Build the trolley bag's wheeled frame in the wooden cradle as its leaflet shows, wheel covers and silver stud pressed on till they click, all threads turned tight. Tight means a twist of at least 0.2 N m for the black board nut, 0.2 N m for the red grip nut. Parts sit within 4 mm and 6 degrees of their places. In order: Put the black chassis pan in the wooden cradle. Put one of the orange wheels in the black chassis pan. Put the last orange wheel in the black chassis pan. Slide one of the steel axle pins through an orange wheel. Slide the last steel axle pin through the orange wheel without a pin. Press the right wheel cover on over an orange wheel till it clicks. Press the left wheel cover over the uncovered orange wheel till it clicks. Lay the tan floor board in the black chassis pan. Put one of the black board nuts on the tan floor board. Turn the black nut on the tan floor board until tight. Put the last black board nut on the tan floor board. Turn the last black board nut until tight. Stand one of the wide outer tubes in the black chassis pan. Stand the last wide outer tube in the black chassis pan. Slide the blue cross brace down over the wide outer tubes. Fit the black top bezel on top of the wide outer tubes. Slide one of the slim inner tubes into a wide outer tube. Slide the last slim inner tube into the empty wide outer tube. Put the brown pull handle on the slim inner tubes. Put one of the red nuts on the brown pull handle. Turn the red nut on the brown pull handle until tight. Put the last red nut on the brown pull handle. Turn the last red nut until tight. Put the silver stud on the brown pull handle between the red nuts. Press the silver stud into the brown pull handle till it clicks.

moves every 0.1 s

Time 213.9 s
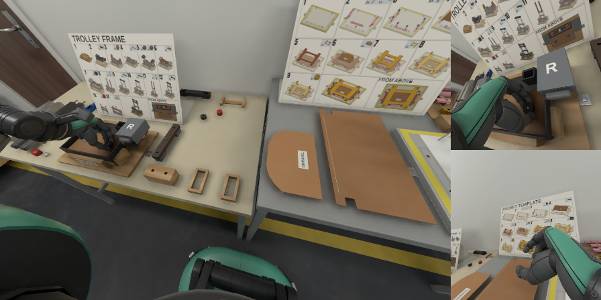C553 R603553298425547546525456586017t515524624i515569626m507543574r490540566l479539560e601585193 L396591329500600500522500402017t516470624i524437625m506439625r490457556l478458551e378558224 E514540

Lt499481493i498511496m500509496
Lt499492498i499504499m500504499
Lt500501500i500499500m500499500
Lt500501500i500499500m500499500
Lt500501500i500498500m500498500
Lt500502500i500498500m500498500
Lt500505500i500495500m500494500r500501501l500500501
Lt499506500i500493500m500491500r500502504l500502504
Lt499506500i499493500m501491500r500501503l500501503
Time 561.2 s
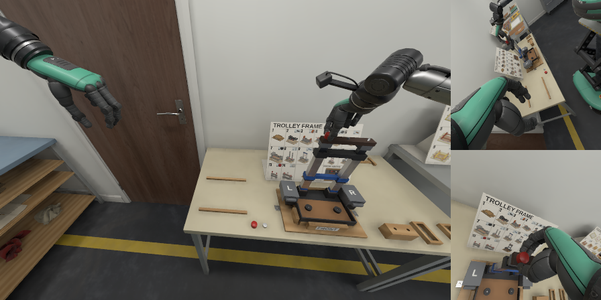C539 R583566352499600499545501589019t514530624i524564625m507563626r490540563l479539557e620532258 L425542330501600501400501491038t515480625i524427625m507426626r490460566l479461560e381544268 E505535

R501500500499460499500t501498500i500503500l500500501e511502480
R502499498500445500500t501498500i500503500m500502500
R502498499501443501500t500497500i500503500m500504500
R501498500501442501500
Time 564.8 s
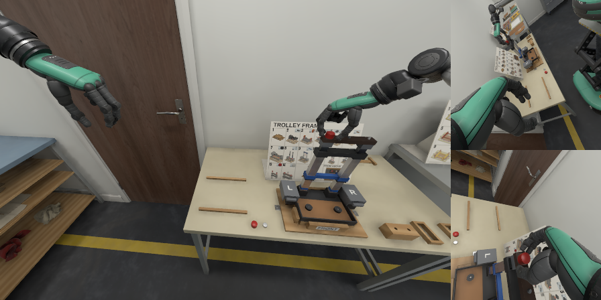C539 R584566351500600499420501561029t515525624i524569626m507569625r490540566l479539559e619534259 L424542330501600501400501491038t515480625i524427625m507426626r490460566l479461560e381544268 E505535

R500500500500445501500t500505500m500495500
R499500500500481501500i499497499m500498499
R499500500499525500500t501510497i499494498m499496498r500500499l500500499e514498480
R501499498499553499500t501512497i499493498m499495498r500500497l501500497
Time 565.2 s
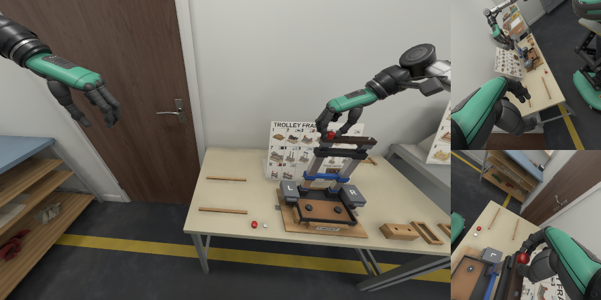C539 R583566351499600499407500536019t514530624i524563625m506565625r490540566l478539559e616535265 L425542330501600501400501491038t515480625i524427625m507426626r490460566l479461560e382544267 E505535

R501499496500559500500t502510498i499495499m500496499r500500498l501500498
R500499498501559501500t501502500i499498500m500499500r500500501l500500501
R499499500501557501500t500498500i500501500m501501500
R498499502501540500500t501497500i500502500m500502500
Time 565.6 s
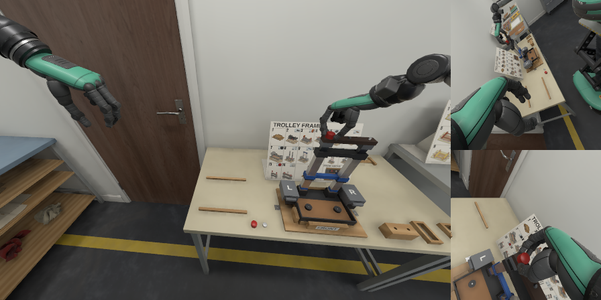C539 R584566351499600499460501592020t514529624i524563626m506565625r490540565l478539559e623534253 L424542330501600501400501491038t515480625i524427625m507426626r490460566l479461560e381544268 E505535

R498499501501519500500t501497500i500503500m500503500
R500499500500505500500t500497500i500503500m500503500
Rt500497500i500504500m500503500
Ri500504500
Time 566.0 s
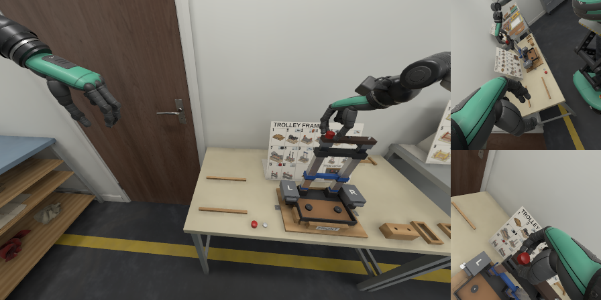C539 R583565351499600499477500597027t514526624i524567626m506568625r490540565l478539559e623533252 L424542330501600501400501491038t515480625i524427625m507426626r490460566l479461560e381544268 E505535

hold
Rr500500501
R500500500500495500500e500497500
R500500500500490500500
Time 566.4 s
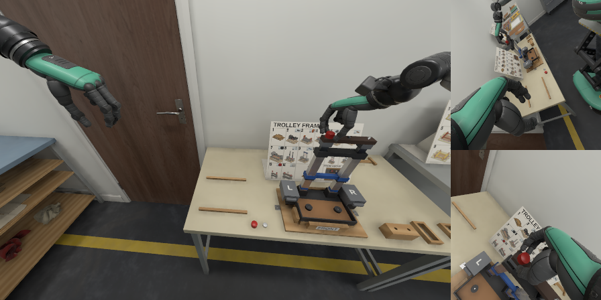C539 R583566351499600499474501597030t514525624i524570626m506569625r490540566l478539559e623533252 L425542330501600501400501491038t515480625i524427625m507426626r490460566l479461560e381544268 E505535

R500499500500491500500
Rt501499500
hold
hold
R501500500
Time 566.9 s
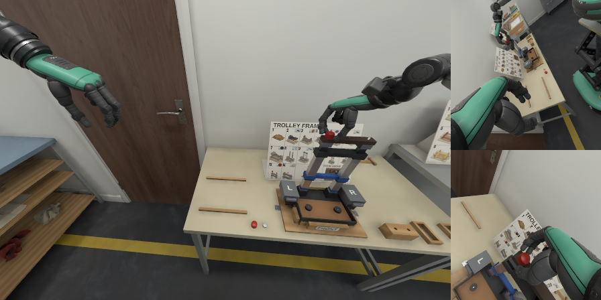C539 R583566352499600499467501594031t515524624i524570626m506569625r490540566l478539559e623533252 L425542330501600501400501491038t515480625i524427625m507426626r490460566l479461560e381544268 E505535

R502500500t500503500i500496500m500498501
Rt500508500i500494500m500493501
Rt500505500i500494500m500495500
Rt500504500i500494500m500494500
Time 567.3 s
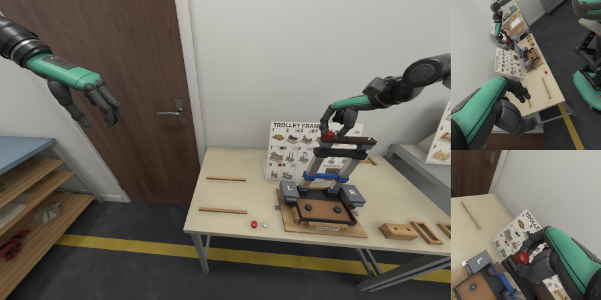C539 R584566352499600499467501594021t515529624i524564626m506565626r490540566l478539559e623533252 L424542330501600501400501491038t515480625i524427625m507426626r490460566l479461560e381544268 E505535

Rt500505499i499496499m500496499
Rt502521493i498490496m499490495r500500497l501500498
Rt504534485i497485494m499485492
Ri498485494r500500497l501501497
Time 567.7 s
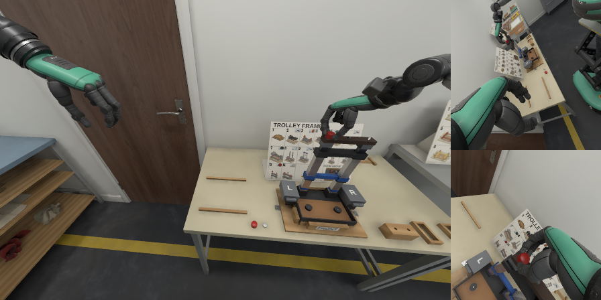C539 R584566352499600499467501594016t516531624i523561625m506562625r490540564l479539558e623533252 L424542330501600501400501491038t515480625i524427625m507426626r490460566l479461560e381544268 E505535

R500499500501501500500t502525491i499488496m500487495r500500497
R500499499501505500500t501521493i499489497m500489496r500500497l501500498
R500499499500511500500t501520493i498490497r500500497l500500498
R500499499500514500500t501519493i498492497m499490495r500500497l500500498
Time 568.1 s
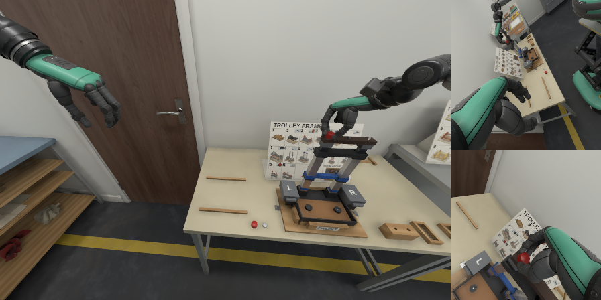C539 R584566352499600500474500596016t515531624i524561625m507563625r490540561l479540555e623533251 L424542330501600501400501491038t515480625i524427625m507426626r490460566l479461560e381544268 E505535

R500499500500515500500t502517494i498493497m499490496l500500498
R499499500500515500500t502515495i499493498m499491496r500501497l500501498
R499499500500515500500l500501498
R499499500500515499500t503517494m500490496
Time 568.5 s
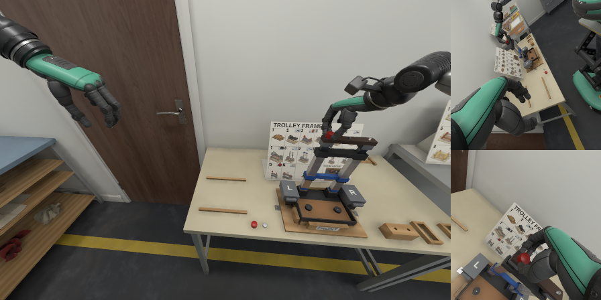C539 R584566352499600500494500600016t514531624i524561625m506563625r490541557l479541552e623533251 L424542330501600501400501491038t515480625i524427625m507426626r490460566l479461560e381544268 E505535

R500499500500515499500r500501499l500501499
R500499500499514500500
R500500499499514500500
R500500500500515500500t503518494i498492497r499501499e498495505
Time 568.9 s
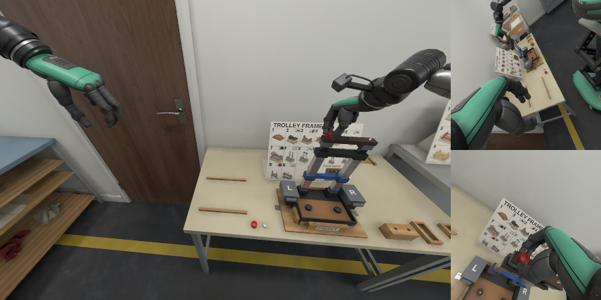C539 R584566352499600500515501599016t515531624i524561625m506563625r490542557l478542551e622532253 L424542330501600501400501491038t515480625i524427625m507426626r490460566l479461560e381544268 E505535

R500499499500515500500
R500499499500515500500
R499499500500514500500
R499499500500509500500t503519494r500501500
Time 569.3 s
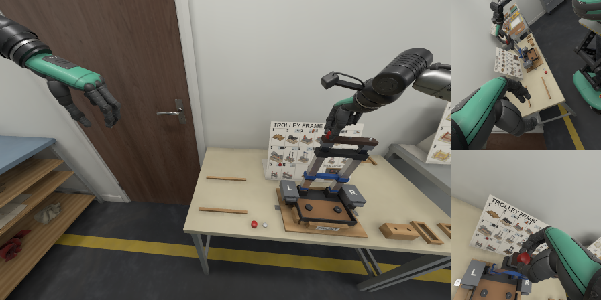C539 R583566351499600500535500594016t515531624i523561625m506563625r490542556l478542551e621530256 L424542330501600501400501491038t515480625i524427625m507426626r490460566l479461560e381544268 E505535

R500499500m500489496
Ri499491497
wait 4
R500499499t502518494i498493498m499490496
hold
hold
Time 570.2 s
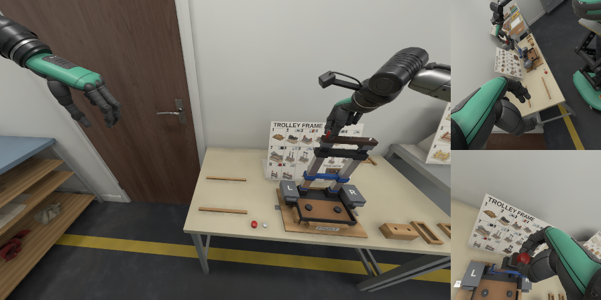C539 R583565351499600500538500593017t515530624i524562625m507563625r490543556l478542551e621530256 L424542330501600501400501491038t515480625i524427625m507426626r490460566l479461560e381544268 E505535

hold
Rt501509498i500496499m500495498
Rt501500500i501500500m500499500
Rt500499500i500501500m500501500
Rt500499500i499502500m500502500
Rt500499500i499502500m500502500
Rt500498500i500503500m500503500
Rt500495500i500506500m500505500r500498503l501498502
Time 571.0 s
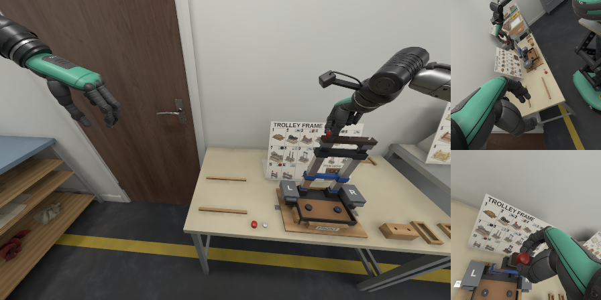C539 R584565351499600500538500593023t515528624i523565625m507566626r490543556l478542551e621530256 L424542330501600501400501491038t515480625i524427625m507426626r490460566l479461560e381544268 E505535

Rt500496500r500497504l501498503
Ri500503500r500498506l500498506
Rr500500504
R500500500499489500500r500500503
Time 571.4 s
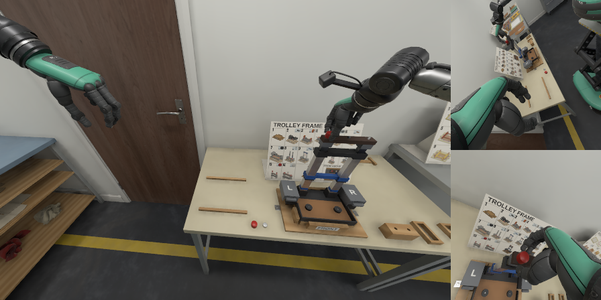C539 R584565351499600500538500593031t515524624i523569625m507570626r490540562l478539557e621530256 L424542330501600501400501491038t515480625i524427625m507426626r490460566l479461560e381544268 E505535

R500500500499470500500r500500502l501500502
R501500499500455500500r500500502
R502499499501449500500r500500502l501500502
R502499500501458500500r500500502
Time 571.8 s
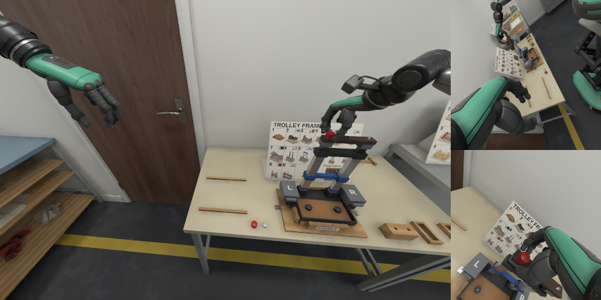C539 R583565351500600499486501599031t515524624i524569625m507570626r490540565l479539559e623533252 L424542330501600501400501491038t515480625i524427625m507426626r490460566l479461560e381544268 E505535

R501499500501477501500l500500501e501500498
hold
hold
hold
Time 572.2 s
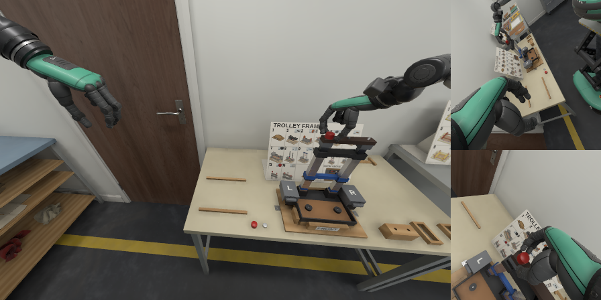C539 R584566351499600499466500594031t515524624i524569625m507570626r490540566l479539560e623533251 L425542330501600501400501491038t515480625i524427625m507426626r490460566l479461560e381544268 E505535

hold
hold
hold
R501500500
hold
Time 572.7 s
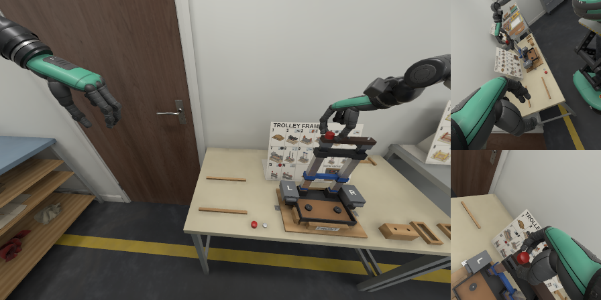C539 R584566351499600499467500594031t515524624i524569625m507570626r490540566l479539560e623533251 L424542330501600501400501491038t515480625i524427625m507426626r490460566l479461560e381544268 E505535

R500500500
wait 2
R500500500t500505500i500495500m499494499
Rt500510500
Rt500504500i500494500m500494500
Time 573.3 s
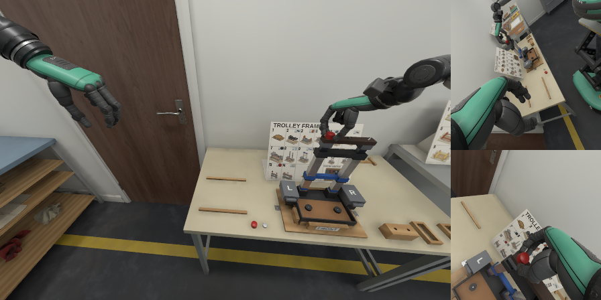C539 R584566352499600499467500594020t515530624i524565626m506566625r490540566l479539560e623533251 L425542330501600501400501491038t515480625i524427625m507426626r490460566l479461560e381544268 E505535

Rt500504500i500494500m500495500
Rt501506498i500496499m500497499
Rt502522492i499491497m499491496r500500497l500500498
Rt504534485i498486494m499486493l501500497
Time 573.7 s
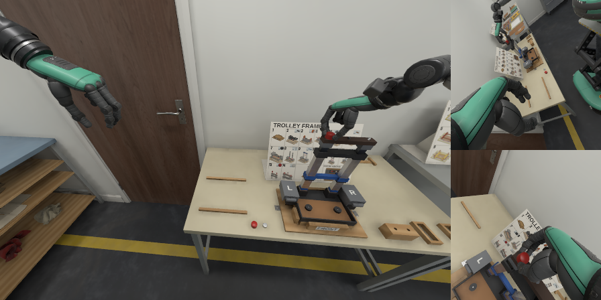C539 R584566352499600499467500594016t515532624i524562625m506564625r490540564l479539559e623533251 L425542330501600501400501491038t515480625i524427625m507426626r490460566l479461560e381544268 E505535

Rt504531486r500500497
Rt503531487i497485494m500484493r500500497l501501497
Rt503530487
R500499500500503499500t503529488i497486495m500485493r500500497l500500498
R500499500500509499500t503527489i498487496m499486494r500500497l500500498
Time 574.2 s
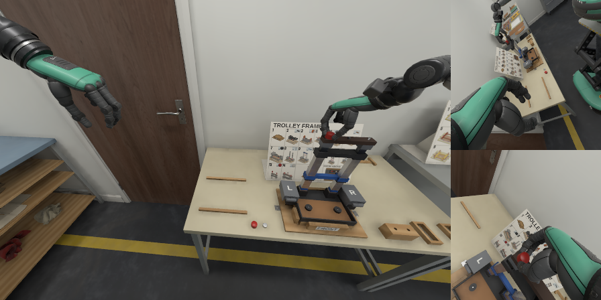C539 R584566352499600500468500595015t515533624i524562625m506564625r490540561l479540555e623533251 L424542330501600501400501491038t515480625i524427625m507426626r490460566l479461560e381544268 E505535

R499499500500513500500t503526490i498488496m499487494l500500498
R499499500500515500500t502524491r500501497l500501498
R500499500500515500500t502523491i498489496m500488495l500501498
R500499500500515500500
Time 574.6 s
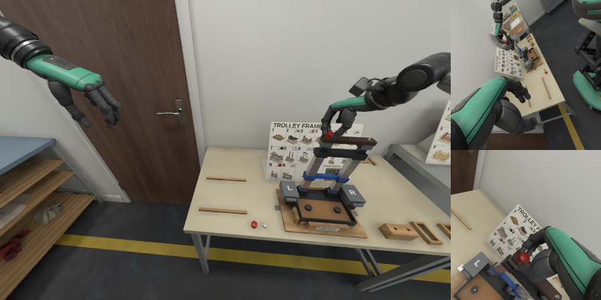C539 R584566352499600500487500599015t515532624i524562625m506564625r490541557l478541552e623533251 L425542330501600501400501491038t515480625i524427625m507426626r490460566l479461560e381544268 E505535

R500499500500515500500t502522492r500501499l500501499
R499500500500514500500i498490497
R500500500500514500500r499502499
R500499499500515500500
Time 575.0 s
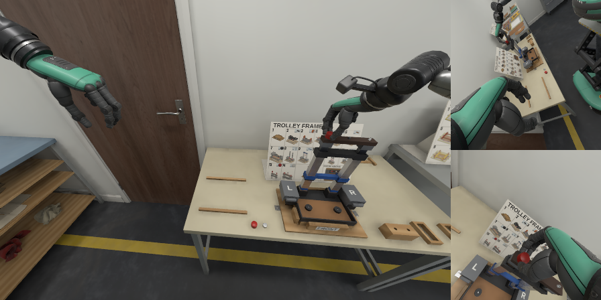C539 R584566352499600500507500600016t515532624i523562625m506564625r490542556l478542551e623532252 L425542330501600501400501491038t515480625i524427625m507426626r490460566l479461560e381544268 E505535

R500499499499515500500
R500500500499515499500e497495507
R500500500500515499500
R500500500500515500500
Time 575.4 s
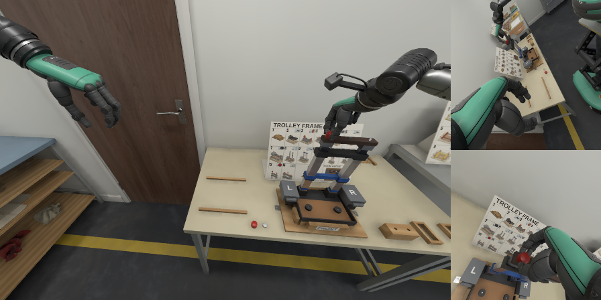C539 R584566352500600500528500596016t514532624i523562625m506564625r490543556l478542551e621531255 L424542330501600501400501491038t515480625i524427625m507426626r490460566l479461560e381544268 E505535

R500500500500511500500
R500500500500506500500
hold
hold
